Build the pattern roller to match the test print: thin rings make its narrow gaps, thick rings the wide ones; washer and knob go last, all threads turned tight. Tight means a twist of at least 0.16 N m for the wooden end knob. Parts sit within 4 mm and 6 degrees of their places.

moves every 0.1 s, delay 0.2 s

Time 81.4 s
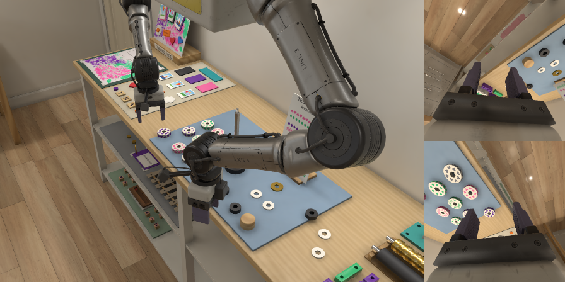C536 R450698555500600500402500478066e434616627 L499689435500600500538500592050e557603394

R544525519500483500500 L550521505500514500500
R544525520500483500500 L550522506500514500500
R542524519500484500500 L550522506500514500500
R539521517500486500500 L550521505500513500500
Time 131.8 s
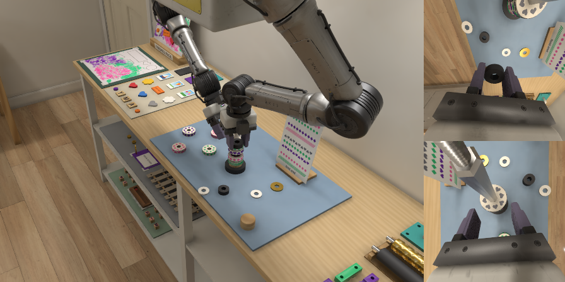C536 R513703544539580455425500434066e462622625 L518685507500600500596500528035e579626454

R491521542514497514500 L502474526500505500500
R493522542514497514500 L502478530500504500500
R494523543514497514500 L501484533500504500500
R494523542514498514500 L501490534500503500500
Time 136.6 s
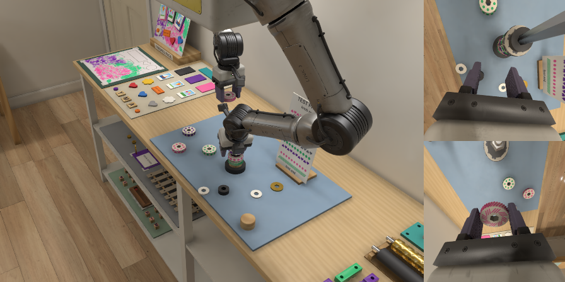C536 R513677556500600500412500453051e487608631 L513704517491590543597498524050e570629442

R509487470500504501500 L474524483484494495500
R509492469499504500500 L474524484484494495500
R508496472499504500500 L475523485485494496500
R507499477 L477520487486495496500
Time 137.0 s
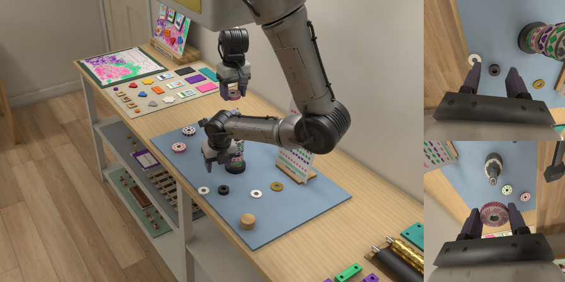C536 R517669543500600500408500460051e499611622 L501716509496598517594498534050e560637453

R505500483500501500500 L483515489489496497500
R503501489500501500500 L489510493493497498500
R502500495 L495505496
L498501499499500500500
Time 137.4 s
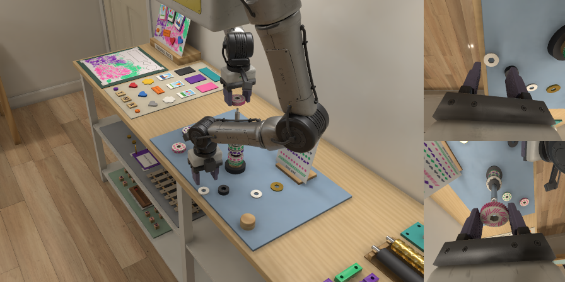C536 R519669535500600500407500462051e505613615 L493723504500600501591500540050e552641460

R500500500
hold
hold
hold
R501510500 L501510500
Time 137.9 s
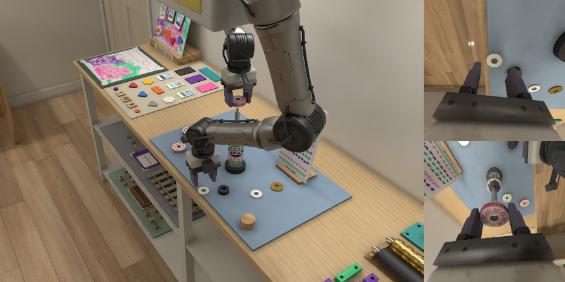C536 R519669535500600500407500463051e505613615 L492723504500600500591500540050e551641460

R501519499 L500519500
R500520499 L499524500
R500515499 L499522500500500500483
R500513500 L500516500
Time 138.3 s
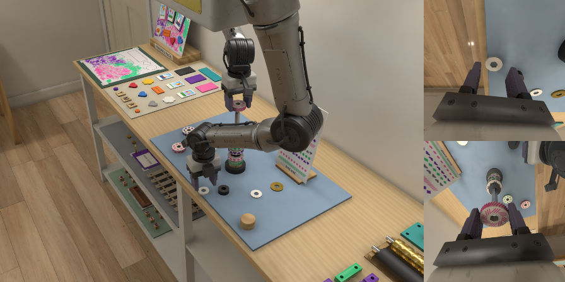C536 R520674534500600500407500463051e504615614 L493728504500600500591500540050e550641461

R500512500499500499500 L500508500
R500513500493500497500
R500514499486500495500 L500501500
R500514500483500493500
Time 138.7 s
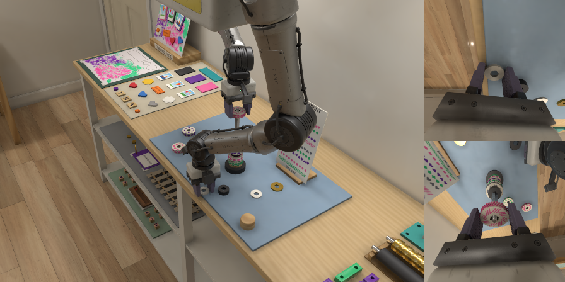C536 R520680534501600498407500463051e503616613 L493734504500600500591500540035e547642462

R500513499482500493500
R500514499483500493500
R500514499483500493500
R500511500482500493500
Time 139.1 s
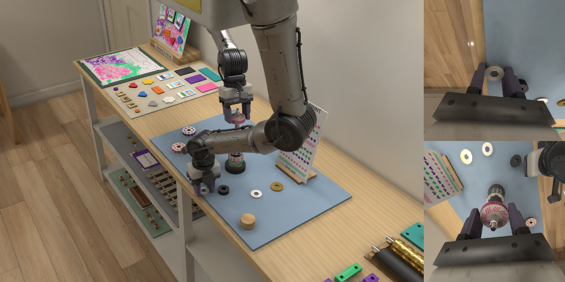C536 R520685534510596474407500463051e493617620 L493734504500600500591500540035e547642462

R500507500482500493500 L500500501
R501508499483500493500 L500496501
R501511499483500493500 L500491500
R500513499482500493500 L501485500
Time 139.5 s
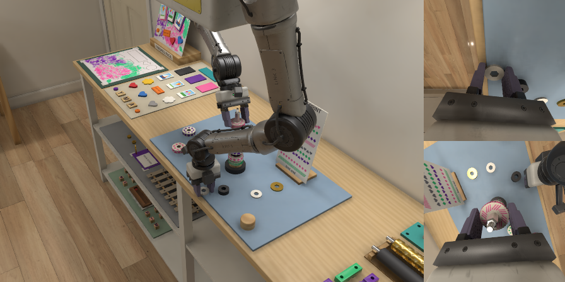C536 R520689534519585451407500463051e483617625 L493734504500600500591500540035e547642462

R500513499483500493500 L501480501
R500512500490500495500 L503475503
R500511500496500498510 L505472505
R500507500 L507470508500501500500
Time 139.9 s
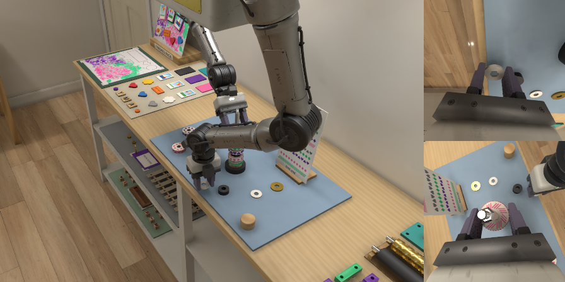C536 R520695534527569432407500463051e478618626 L493725505500600500591500540035e551641461

L508469509
L508469509500501500500
L508469510500501500500
L508470509500502500500
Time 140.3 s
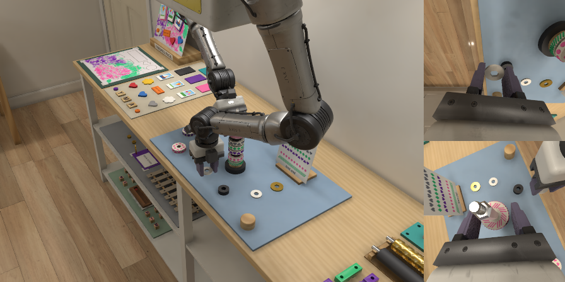C536 R520697534527568432407500463061e478618625 L496714508500600500592500540035e556639460

R499499502501500500500 L508470509
R497498509503500501500 L508470509
R493497517506500503505 L508470510500501500500
R488498526510500505500 L508470509
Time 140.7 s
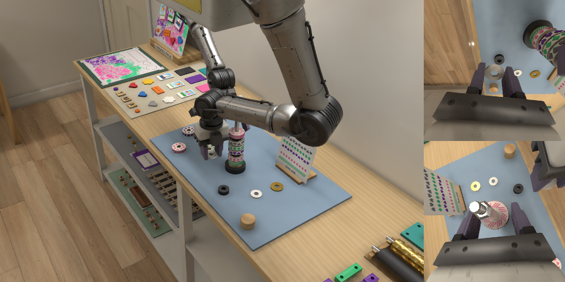C536 R519697534527569433407500463061e478618625 L499701512500600501593500538035e561637461

R483501532514500506500 L508469509500501500500
R476509538516500506500 L508470510500501500500
R470516540516500506500e477493512 L509471510
R466522539515500506500 L511472512499501499500
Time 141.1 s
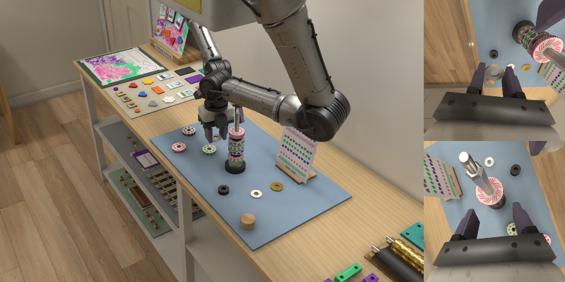C536 R512698548521582447407500463066e473612632 L503686516500600501593500536035e566635464

R466525537515500506500 L513474514499502499500
R467525538516500506500 L516478518500502500500
R466525537516500507500 L518483520
R467525538516500507500 L519488522
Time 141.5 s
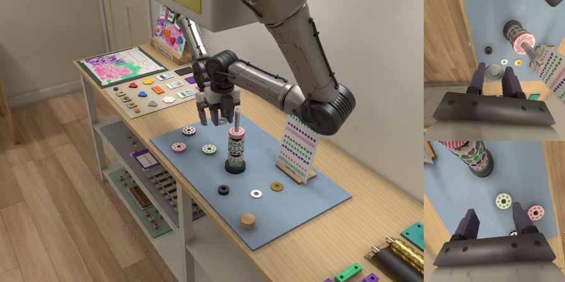C536 R500706562515592464407500463066e466611635 L508676521500600500594500534035e569634467

R467524537515500506500 L519493522
R468523535515500506500 L517497519500501500500
R471521532514500505500 L514500515
R478516524510500504500 L511500512
